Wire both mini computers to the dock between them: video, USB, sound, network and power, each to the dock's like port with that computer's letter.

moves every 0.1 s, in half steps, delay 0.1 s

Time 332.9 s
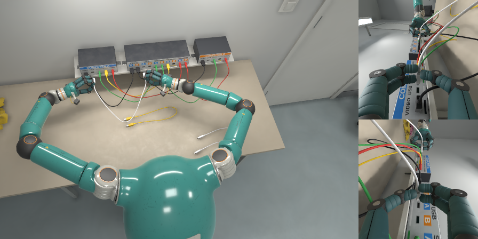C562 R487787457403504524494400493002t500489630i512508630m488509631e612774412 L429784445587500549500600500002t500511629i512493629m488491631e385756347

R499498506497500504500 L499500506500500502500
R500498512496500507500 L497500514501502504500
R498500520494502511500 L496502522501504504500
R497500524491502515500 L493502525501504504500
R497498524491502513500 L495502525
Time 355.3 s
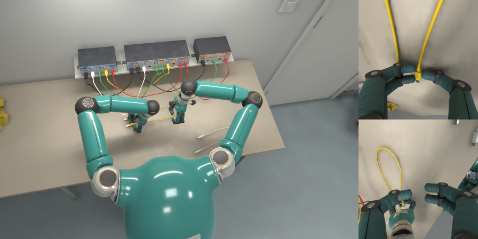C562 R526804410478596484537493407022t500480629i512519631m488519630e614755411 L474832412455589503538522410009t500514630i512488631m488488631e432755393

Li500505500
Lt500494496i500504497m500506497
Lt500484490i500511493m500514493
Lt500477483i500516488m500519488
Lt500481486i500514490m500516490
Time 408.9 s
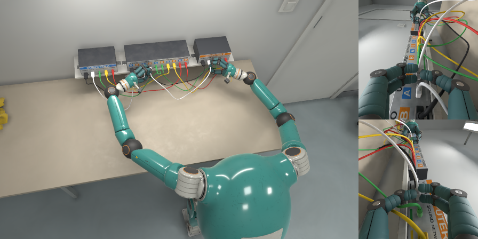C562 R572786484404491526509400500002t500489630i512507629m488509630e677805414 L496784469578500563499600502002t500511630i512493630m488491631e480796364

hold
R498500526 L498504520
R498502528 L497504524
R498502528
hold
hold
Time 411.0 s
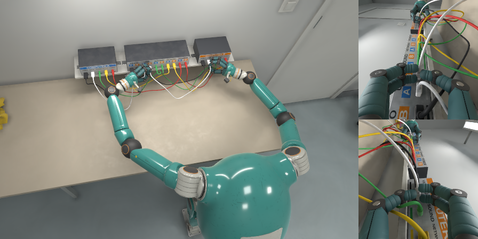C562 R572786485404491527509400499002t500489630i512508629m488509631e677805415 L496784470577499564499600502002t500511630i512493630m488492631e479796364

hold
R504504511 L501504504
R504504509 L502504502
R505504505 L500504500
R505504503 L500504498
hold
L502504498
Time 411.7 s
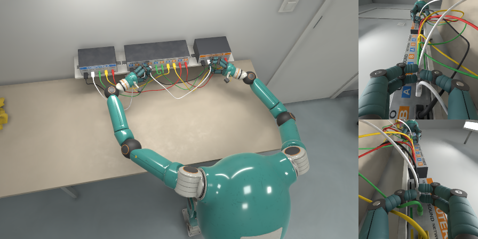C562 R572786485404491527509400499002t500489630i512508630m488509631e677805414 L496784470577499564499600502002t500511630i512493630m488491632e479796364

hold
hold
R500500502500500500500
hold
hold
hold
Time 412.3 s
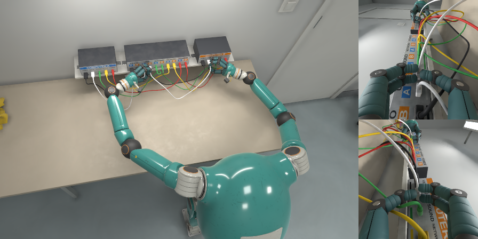C562 R572786485404491527509400499002t500489630i512508630m488509631e677805414 L496784470577499564499600502002t500511630i512493631m488491632e479796363

R500500500500500500500
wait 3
Rt500524479i500481487m500478485 Lt500475479
Rt500517487i500488492m500485490 Lt500483486i500513490m500515489
Rt500503495i500501498m500499497 Lt500498496i500499497m500501496
Rt500492500i500510501m500509500 Lt500507499i500490500m500491499
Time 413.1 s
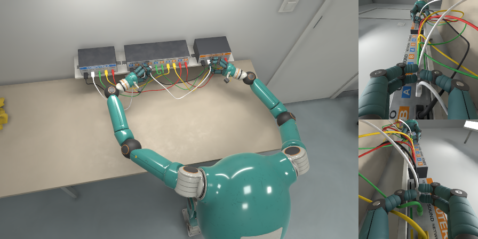C562 R572786485404491527509400499002t500489630i512508630m488509631e678805414 L496784470577499564499600502002t500511630i512493630m488491632e479796363

Rt500491500i500511501m500510500 L500504498t500509499i500488500m500490499
Rt500491501i500510502m500510501 Lt500509500i500489501m500490501
Rt500493500i500504500m500504500 Lt500507500i500496500m500496500
Ri500501500 Li500499500m500499500
R500502502m500499500 Li500501500
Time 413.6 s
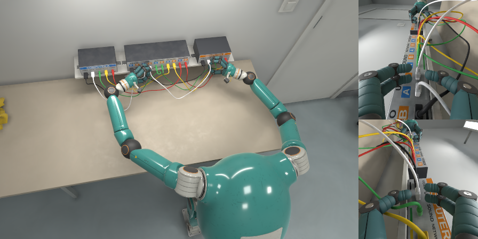C562 R572786485404491527509400499024t500478629i512519630m488519631e678805414 L496785469577500563499600502024t500522629i512481630m488481630e479796363

hold
Rt500501501 Lt500499501
hold
R500502500t500502500 L502502500t500498501
R505502495500496500500t500502500 L503502495t500498500
R512502484500490498500t500502500 L504502482t500498500
R517502469500486498500t500502500 L503500466t500498500
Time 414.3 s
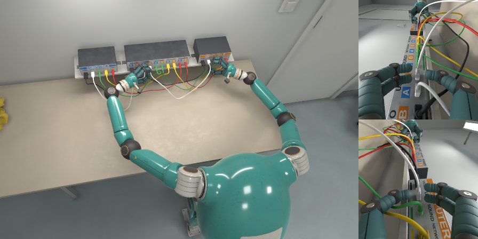C562 R573787483403491524509400499022t500479630i512519630m488518631e679805414 L496785467578500563499600502022t500520630i512481630m488481630e478797361

R522496458500480500500 L500496451
R530488449500474500500 L493486437
R536478447500472500500 L488476432
R541464445500468500500e531478499 L485462427e466490429
R543450442500466500500 L484448425
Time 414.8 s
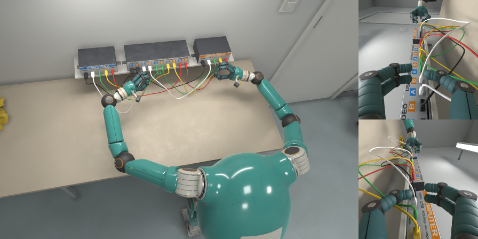C562 R581783471400491504509400501021t500481630i512519630m488518631e684805412 L494781453578499563499600502021t500519630i512481630m488481630e472800348

R540436437500470500500 L488434424
R533430435500474500500 L496428425e480482442
R529424433500476500500e518482500 L502426427e484486450
R524430438500482500500 L502434435
R518450455500488500500 L502450453
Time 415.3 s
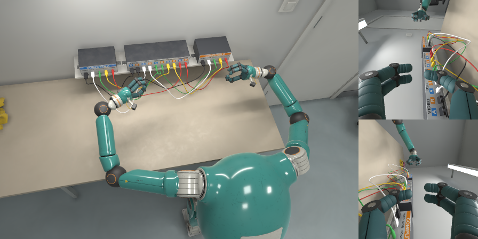C562 R591765453403491479508400504021t500481630i512519630m488518631e692798412 L492763432578499563499600502021t500519630i512481630m488481630e465795330

R510468474500492500500 L502466472
R505486489 L501486488
R501496496
L500500500
hold
hold
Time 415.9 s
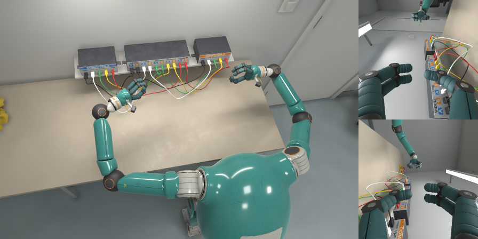C562 R593759448404492475508400504021t500481630i512519630m488518631e694795412 L492757426578499563500600502021t500519630i512481630m488481630e464792325

hold
L500500500
hold
L500500498
hold
L500500500
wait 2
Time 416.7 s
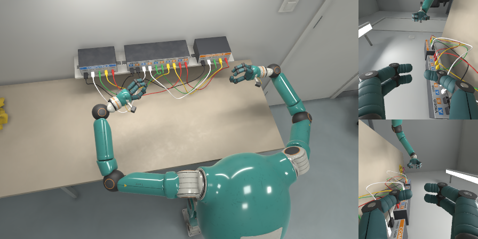C562 R593759448404491475508400504021t500481630i512519630m488518631e694795412 L492757426578499563500600502021t500519630i512481630m488481630e464792325

hold
hold
hold
hold
hold
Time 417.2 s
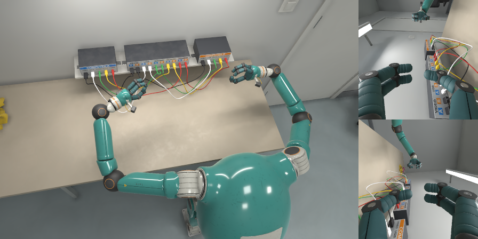C562 R593759448404491475508400504021t500481630i512519630m488518631e694795412 L492757426578499563500600502021t500519630i512481630m488481630e464792325

done
